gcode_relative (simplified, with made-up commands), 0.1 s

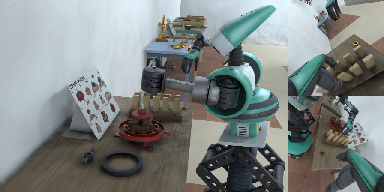R 408 -564 210, 0 -1 -100, 26 97 -1, 95, tips 15 -9 124, 21 100 126, 4 102 125, -13 103 121, -28 102 104. L 492 -169 154, 0 0 -100, -30 95 0, 37, tips 15 -21 124, 24 -73 126, 7 -73 126, -10 -40 66, -21 -40 59. Base. Camera -129 1407 697, 38 -87 -32, -91 -42 4

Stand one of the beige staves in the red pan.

T1 G91 G1 X0.0 Y0.0 Z0.0 A0.0 B0.0 C0.0 S94.8
T2 G91 G1 X-0.1 Y-0.1 Z-6.4 A0.0 B0.0 C0.0 S30.7
T2 M100 (thumb) -0.8 4.3 0.8
T2 M100 (index) 0.0 2.5 0.8
T2 M100 (middle) 0.0 2.2 0.8
T2 M100 (ring) -1.0 0.0 1.9
T2 M100 (little) 0.5 1.0 0.6
